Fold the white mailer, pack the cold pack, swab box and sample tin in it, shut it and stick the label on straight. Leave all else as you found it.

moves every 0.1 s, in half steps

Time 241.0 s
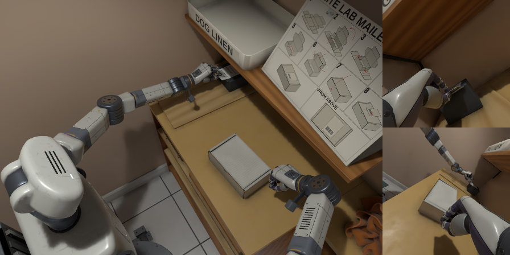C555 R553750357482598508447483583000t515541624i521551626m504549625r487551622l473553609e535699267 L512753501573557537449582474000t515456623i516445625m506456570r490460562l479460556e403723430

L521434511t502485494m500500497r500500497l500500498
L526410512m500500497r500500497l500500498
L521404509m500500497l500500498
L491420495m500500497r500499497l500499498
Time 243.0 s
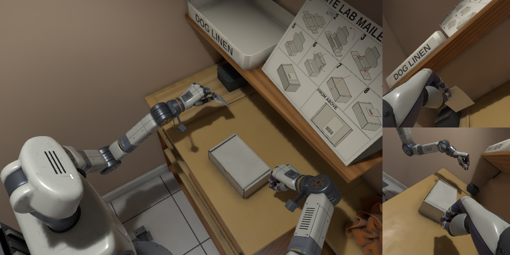C555 R553750357482598508447483583000t515541624i521551626m504549625r487551622l473553609e535699267 L504728443570558541450582471000t515455623i517446624m507455563r490457556l478458551e392766396

L514500400500498500500e523528437
L517500399500498500500e518518453
L522500403500496500500e514508475
L526502404e516500489
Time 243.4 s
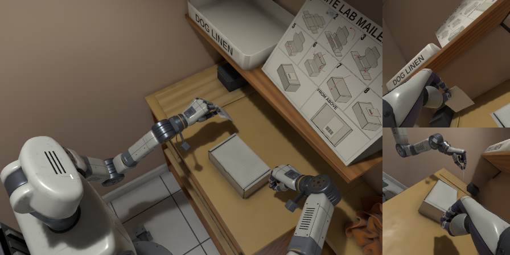C555 R553750357482598508447483583000t515541624i521551626m504549625r487551622l473553609e535699267 L507728424570558543451582470000t515455623i517446624m507455563r490457556l478458551e396770386

L533502404500496500500e524494501
L538502408e531490509
L545500411500496500500e543482516
L550502412e554476519
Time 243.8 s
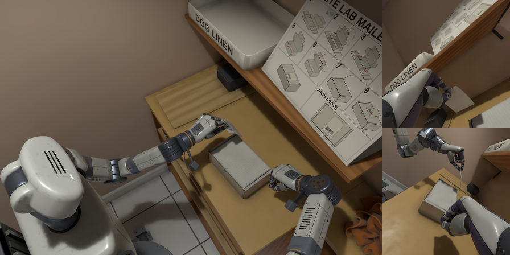C555 R553750357482598508447483583000t515541624i521551626m504549625r487551622l473553609e535699267 L514728406569558545452582468000t515455623i517446624m507455563r490457556l478458551e401768387

L555502416500496500500e563470520
L556504417500496500500e570464521
L558504418500496500500e574466502
L553502425499496502500e567480476
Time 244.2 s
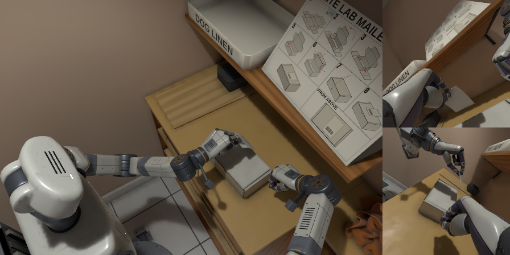C555 R553750357482598508447483583000t515541624i521551626m504549625r487551622l473553609e535699267 L525729390567557547453582467000t515455623i517446624m507455563r490457556l478458551e414762390

L535500451
L513500480
hold
hold
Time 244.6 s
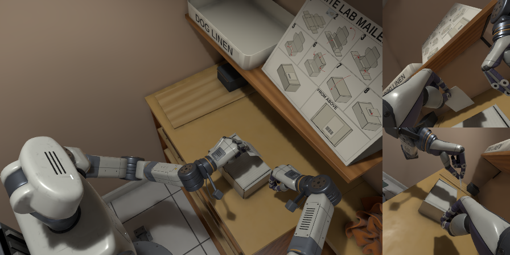C555 R553750357482598508447483583000t515541624i521551626m504549625r487551622l473553609e535699267 L529729383566558547453581466000t515455623i517446624m507455563r490457556l478458551e420761386

Lt502487495i504519491
hold
L503502500
L504516501497494498500
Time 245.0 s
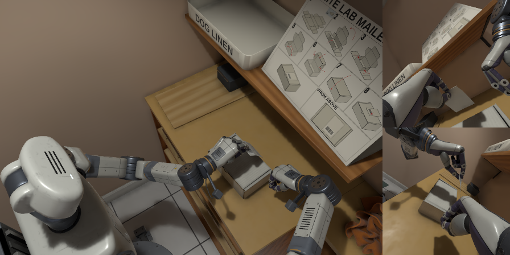C555 R553750357482598508447483583000t515541624i521551626m504549625r487551622l473553609e535699267 L529729384566558547453581466000t515456623i516446624m507455563r490457556l478458551e420761386

L507528500494490495500
L506534499495490496500
L503530500
L500526500
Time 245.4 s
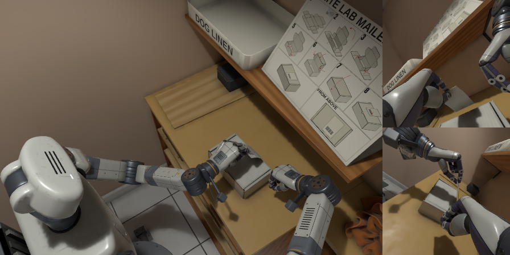C555 R553750357482598508447483583000t515541624i521551626m504549625r487551622l473553609e535699267 L530734384565558549457581461000t515456623i516446624m507455563r490457556l478458551e419763382

R495500506 L498524499
R485498526e499492514 L490524493
R471498548e500492533 L484524488
R462498562e498494542 L478526486
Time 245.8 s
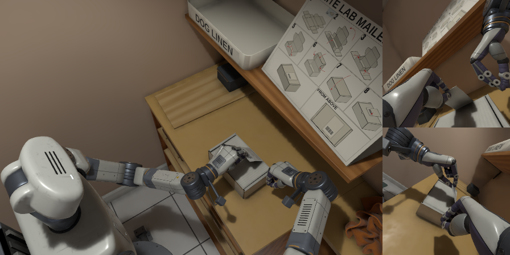C555 R551750361482598508447483583000t515541624i521551626m504549625r487551622l473553609e535698270 L529739382565558549457581461000t515456623i516446624m507455563r490457556l478458551e416765381

R460500565e496498542 L475530486
R461500564 L473540482
R461500564 L473550479e464516495
R461500564t501503499 L478554483e465514496
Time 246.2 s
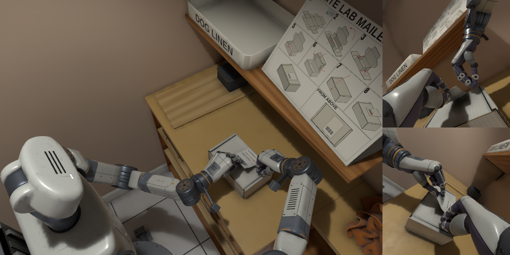C555 R543750374482598508447483583000t515541624i521551626m504549625r487551622l473553609e534698278 L524746379565558549457581461000t515456623i516446624m507455563r490457556l478458551e410768379

R462506562 L483550489e471510498
R466518554 L491532495
R473532545
R485536526
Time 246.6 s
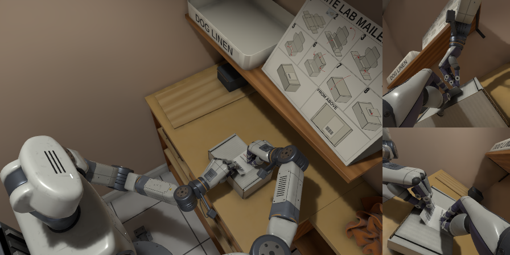C555 R536753384482598508447483583000t515541624i521551626m504549625r487551622l473553609e532700287 L521753378565558549457582462000t515456623i516446624m507455563r490457556l478458551e406769379

R494532511
R497524500t500506498i500495498
R498524499t501511496i499493497m500499499
Rt501513496i499491497m500498499
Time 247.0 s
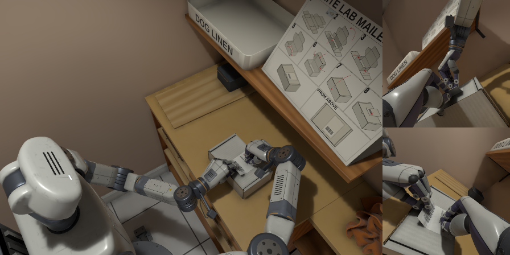C555 R536754386482598509447483583000t515542623i521551626m504548624r487551622l473553609e531701289 L521753378565558549457582462000t515456623i516446624m507455563r490457556l478458551e406769379

Rt501512496
hold
Lt501494498i502509497
Lt500501500i500499500
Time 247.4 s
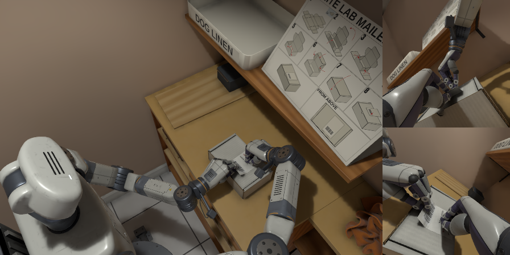C555 R536754386482598509447483583000t515543623i521551626m504548624r487551622l473553609e531701289 L521753378565558549457582462000t515457623i517446625m507455563r490457556l478458551e406769379

Lt500502500i500498500
Lt500504500i499496500
Li499496500
Li500499500
